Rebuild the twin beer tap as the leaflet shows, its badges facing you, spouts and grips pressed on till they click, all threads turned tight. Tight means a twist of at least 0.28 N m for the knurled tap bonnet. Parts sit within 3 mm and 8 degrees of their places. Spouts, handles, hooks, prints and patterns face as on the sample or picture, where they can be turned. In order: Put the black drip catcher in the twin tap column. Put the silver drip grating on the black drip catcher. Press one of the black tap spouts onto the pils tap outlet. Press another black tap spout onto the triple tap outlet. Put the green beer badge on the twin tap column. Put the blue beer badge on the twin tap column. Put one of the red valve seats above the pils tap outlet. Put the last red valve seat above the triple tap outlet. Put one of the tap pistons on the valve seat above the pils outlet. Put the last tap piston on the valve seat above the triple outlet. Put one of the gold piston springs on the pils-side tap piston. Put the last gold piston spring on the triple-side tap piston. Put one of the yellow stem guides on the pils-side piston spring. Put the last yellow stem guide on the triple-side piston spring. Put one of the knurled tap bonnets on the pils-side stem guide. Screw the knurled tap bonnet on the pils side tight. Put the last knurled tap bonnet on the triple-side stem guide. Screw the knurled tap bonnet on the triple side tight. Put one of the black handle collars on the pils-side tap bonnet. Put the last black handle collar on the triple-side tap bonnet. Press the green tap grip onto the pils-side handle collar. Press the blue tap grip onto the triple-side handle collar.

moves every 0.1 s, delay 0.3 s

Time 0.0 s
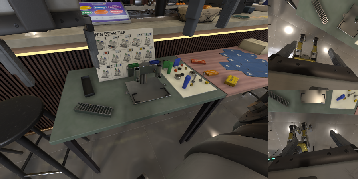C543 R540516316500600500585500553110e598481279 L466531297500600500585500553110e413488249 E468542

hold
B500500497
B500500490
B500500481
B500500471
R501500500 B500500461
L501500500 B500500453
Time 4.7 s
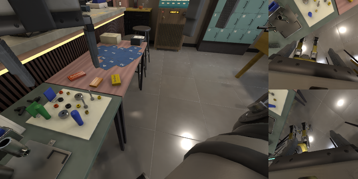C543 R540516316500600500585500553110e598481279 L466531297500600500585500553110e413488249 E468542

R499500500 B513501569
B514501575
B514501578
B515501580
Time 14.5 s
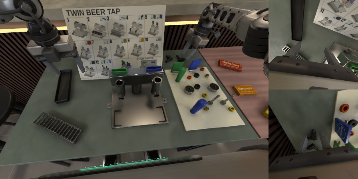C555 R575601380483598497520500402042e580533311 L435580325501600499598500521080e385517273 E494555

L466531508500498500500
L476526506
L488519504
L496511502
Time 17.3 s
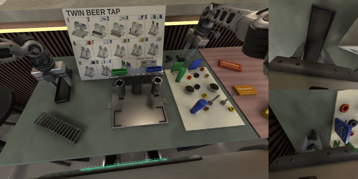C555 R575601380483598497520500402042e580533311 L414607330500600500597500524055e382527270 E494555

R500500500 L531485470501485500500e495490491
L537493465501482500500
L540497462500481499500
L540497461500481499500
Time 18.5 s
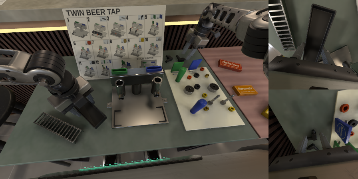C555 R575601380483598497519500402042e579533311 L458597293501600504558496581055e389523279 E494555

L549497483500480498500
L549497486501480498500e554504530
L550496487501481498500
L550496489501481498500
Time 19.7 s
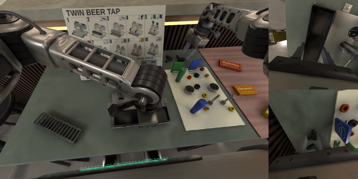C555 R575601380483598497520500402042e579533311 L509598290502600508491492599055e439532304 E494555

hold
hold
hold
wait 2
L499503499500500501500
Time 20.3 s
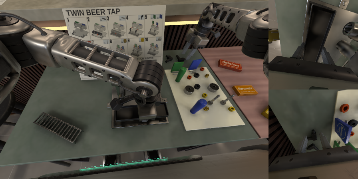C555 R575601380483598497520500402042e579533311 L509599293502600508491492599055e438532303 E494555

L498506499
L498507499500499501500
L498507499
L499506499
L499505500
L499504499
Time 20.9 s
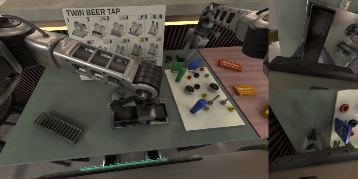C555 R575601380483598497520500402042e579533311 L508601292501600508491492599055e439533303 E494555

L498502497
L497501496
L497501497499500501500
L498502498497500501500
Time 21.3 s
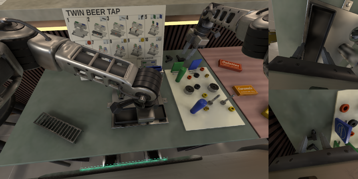C555 R575601380483598497520500402042e579533311 L508603292501600508490492599055e438534303 E494555

L498503499495500501500
L499504500495500502500
L499505500496500502500
L500504501497500501500
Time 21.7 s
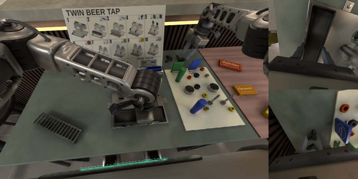C555 R575601380483598497520500402042e579533311 L507604291501600506491494599055e438535303 E494555

hold
hold
hold
L500500501500500500514
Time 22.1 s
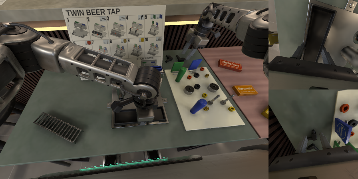C555 R575601380483598497520500402042e579533311 L507606291499600500491500600055e438536303 E494555

hold
hold
hold
L500497499
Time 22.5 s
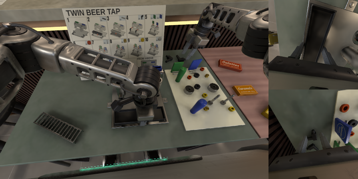C555 R575601380483598497520500402042e579533311 L507606292499600500491500600069e438536303 E494555

L500492499
L501482497
L501470493
L501462485
L502458476
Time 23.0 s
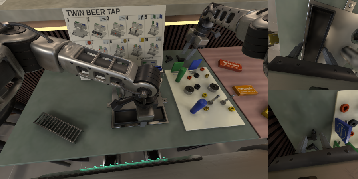C555 R575601380483598497520500402042e579533311 L507603291499600500491500600069e438534303 E494555

L498458473
L488460475499502500500
L474472486499505499500
L461490501499507498500
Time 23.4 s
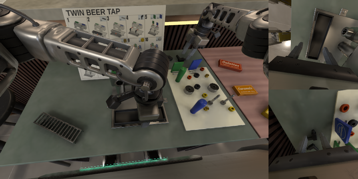C555 R575601380483598497520500402042e579533311 L508587284499600501491499600069e439525304 E494555

L453505512498508497500
L452512517498508497500
L452514517499508497500
L452514514499509497500
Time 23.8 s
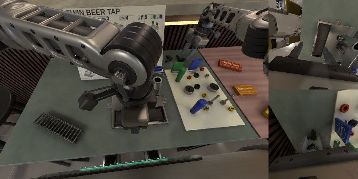C555 R575601380483598497520500402042e579533311 L495578280502600500499500600069e422524300 E494555

L451515509499509497500
L450515504500509497500e448506453
L450515497500509497500e452503447
L451515492500509497500
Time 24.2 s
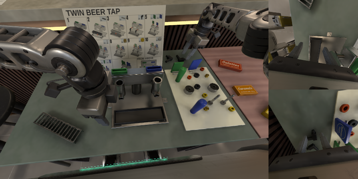C555 R575601380483598497520500402042e579533311 L475583287507600497511502599069e396529286 E494555

L451516488500509497503
L452516485500510496500
L455515483499509496500
L460515485500508497500
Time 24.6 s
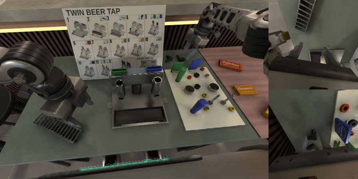C555 R575601380483598497520500402042e579533311 L454590285511599496524502597069e377531261 E494555

L471515490500506499500
L485515495500503500500
L496511499
L500505500
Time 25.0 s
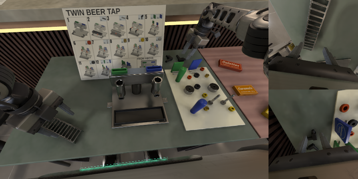C555 R575601380483598497520500402042e579533311 L436597279516599494536500593072e371531237 E494555

hold
hold
hold
hold
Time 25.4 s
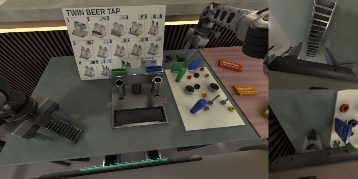C555 R575601380483598497520500402042e579533311 L434600278516599494538500593072e371531236 E494555

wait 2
L500504500
L500508500
L500511500
L501510500
L501506500
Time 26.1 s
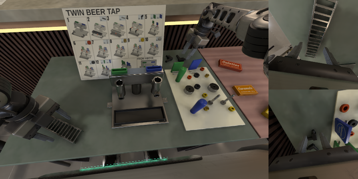C555 R575601380483598497520500402042e579533311 L434602278516599493538500593072e371531237 E494555

L500502500500501500500
hold
hold
hold
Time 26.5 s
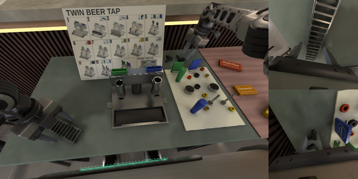C555 R575601380483598497520500402042e579533311 L434605278516599493538500592072e371532238 E494555

L500500500500500500472
hold
hold
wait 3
L500496500
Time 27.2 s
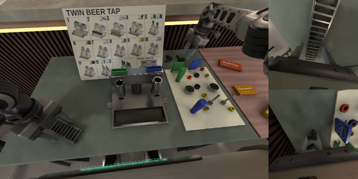C555 R575601380483598497520500402042e579533311 L434605278516599493538500592047e371532238 E494555

L501490500500500500496
L509483503501498500500
L521478509501496500500
L535479514501494500500e508501542
L546486517502492500500e515503557
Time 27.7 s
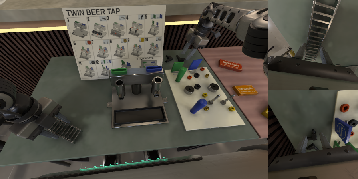C555 R575601380483598497520500402042e580533311 L434602278516599493538500593047e371532238 E494555

L552491517502491499500e523504563
L554493516502490499500
L554492513502490499500
L555492507502490499500
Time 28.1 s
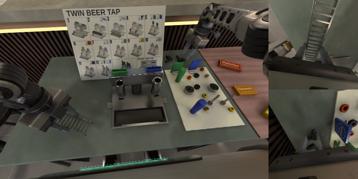C555 R575601380483598497520500402042e579533311 L450595284516599497529498596047e377533260 E494555

L556492500502490499500
L556493494502491499500e551504546
L554493489502491499500e556503540
L553493484502491498500e559501534
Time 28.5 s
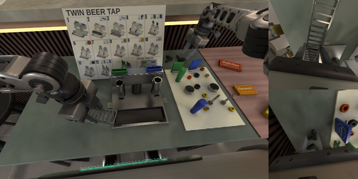C555 R575601380483598497520500402042e580533311 L474592288517598502514496599047e395536284 E494555

L553494485501491498500
L554496490501491499500
L546501503501493499500
L530507522501495499500
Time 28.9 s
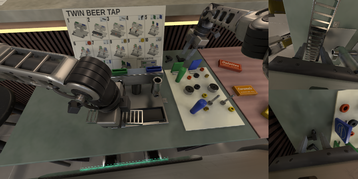C555 R575601380483598497520500402042e579533311 L497589283519598507501493600047e420537299 E494555

L513510531
L503508525500499499500
L499504515
hold
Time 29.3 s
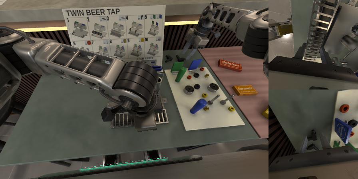C555 R575601380483598497520500402042e579533311 L513591287519598510491492599047e434539302 E494555

hold
hold
hold
hold
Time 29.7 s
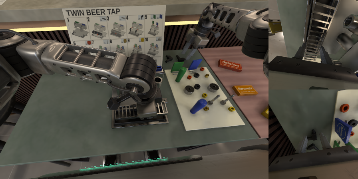C555 R575601380483598497520500402042e579533311 L513593292520598510491492599047e432539302 E494555

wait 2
L500502500
L500506500
L500507500501501501500
L499507500
L499506500
L499505500
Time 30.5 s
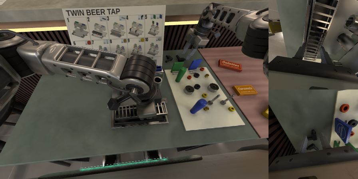C555 R575601380483598497520500402042e579533311 L513594292519598510491491599047e432540302 E494555

L499503499
L498502498
L497501497499500500500
L497501497
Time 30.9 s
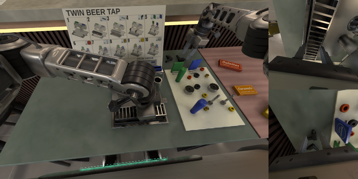C555 R575601380483598497520500402042e579533311 L513597292519598511492491599047e432541301 E494555

L498501498497500501500
L500503500495500501500
L500505501495500501500
L500506501496500501500
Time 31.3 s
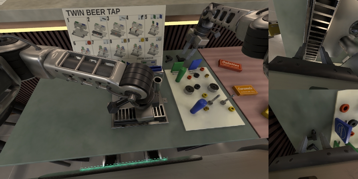C555 R575601380483598497520500402042e579533311 L512598292519598510492491599047e431542301 E494555

L501506502497500501500
L501506502498500501500
L500504501499500500500
L500501500
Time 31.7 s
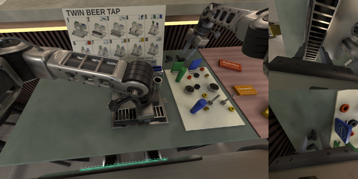C555 R575601380483598497520500402042e579533311 L512600292517598503492498600047e432543301 E494555

hold
hold
R500503500 L500501500500500500514
R500507499 L500500500
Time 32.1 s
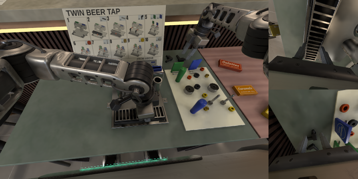C555 R575601380483598497520500402042e579533311 L513601292517598502492500600047e432544301 E494555

R500512499 L500495500
R500514499 L500486500
R500512499 L499473501500498499500
R500509500 L498461502499496498500
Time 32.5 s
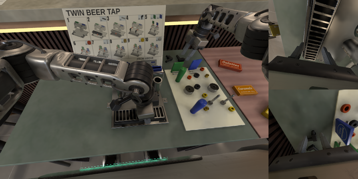C555 R575604379483598497519500402042e579535311 L513601292517598502492500600061e432544301 E494555

L494452503498490496500
R499502500500500499474 L491449505497484494500
L486452508495475490500
R501499500 L482457510492469487500
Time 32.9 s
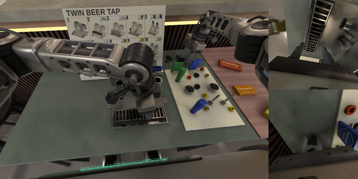C555 R574608379483598497520500402042e577538311 L511585293520598502484501599061e429537302 E494555

R501493500 L479465512489466485500
R499486499 L480471512487465484483
R495474495500503501500 L480475511485466484500
R490465489499507503500 L479475511483467484500
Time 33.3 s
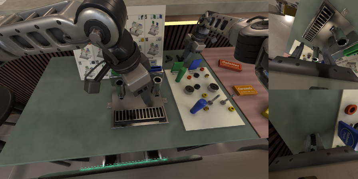C555 R575607379483599497519500402017e578537311 L504567297536593503447518583061e414533297 E494555

R483467481499512504500e536468484 L479475512482468484500
R475475475498516505500e534471481 L479475512481470484500e468501474
R472480471497517507500 L481477511480473485500
R471482471496517507500 L483479510481476487500
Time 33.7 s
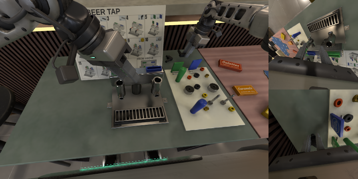C555 R570594375480598498510500400017e590525306 L495555302556583505423549541044e399536287 E494555

R472484471496517507500 L488485507486483490500
R472483471496517507500 L492491505492490494500
R473482471495517507500 L497496502496496497500
R473483471495517507500
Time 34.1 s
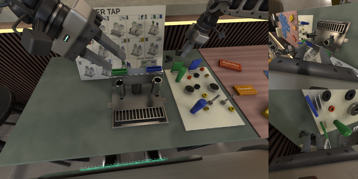C555 R559587363471596500485495401017e602518298 L488547306569572506428569499044e389536278 E494555

R472483472494517507500
R473483472494517507500
R473482472494517507500e508489488
R473483471493517507500e507490489
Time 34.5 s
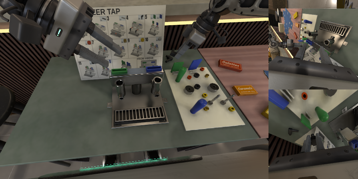C555 R547579351462592502461486409017e608514291 L487546307571571506430571494044e388536277 E494555

R472482471493516507500
R473483472493516507500
R473483472492516508500
R473482472492516508500
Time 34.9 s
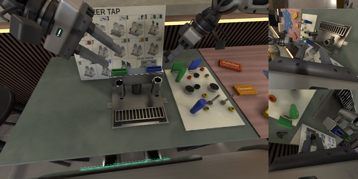C555 R535572339454588505442474423017e612510286 L487546307571571506430571494044e388536277 E494555

R473482472492515508500
R473482472491515508500
R473483472491515508500e498487496
R473482472491514508500
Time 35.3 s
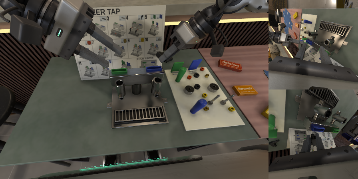C555 R524564327445583507430459441017e613508283 L487546307570571506430571494044e388536277 E494555

R473482471490514508500
R473482472490514508500
R473483472489514508500
R473484472489513508500
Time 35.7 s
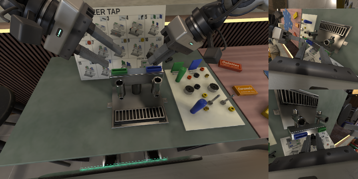C555 R512556314437578509426444463017e612502282 L487546307570571506430571494044e388536277 E494555

R471490477491512507500
R470498482492510506500e472469507
R476505490
R486508497498502502500
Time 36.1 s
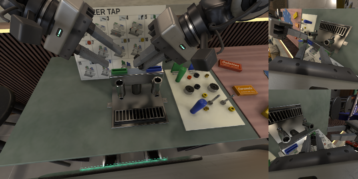C555 R500550303431572511428432486017e606493283 L487546307570571506430571494044e388536277 E494555

R494506500
L500500500
R500500500
hold
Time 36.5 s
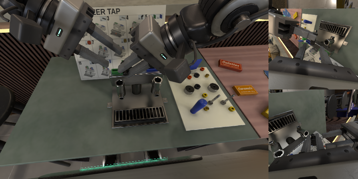C555 R493552301429570511430429493017e597485285 L487546307570571506430571494044e388536277 E494555

hold
hold
L504505500500499500490
L509509500
L513512500500499500500
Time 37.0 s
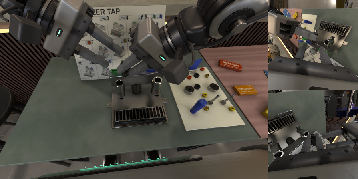C555 R493553301429570511430429493017e597485286 L487546307570571506430571494044e388536277 E494555

L514512500
L512512500
L509509501
L505506501
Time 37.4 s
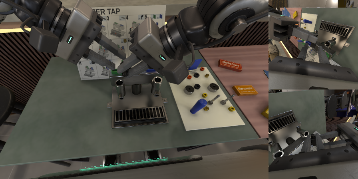C555 R493553301429570511430429493017e597485286 L492550307570571507430571493034e391538280 E494555

hold
L500500500
L500499500500500500481
hold
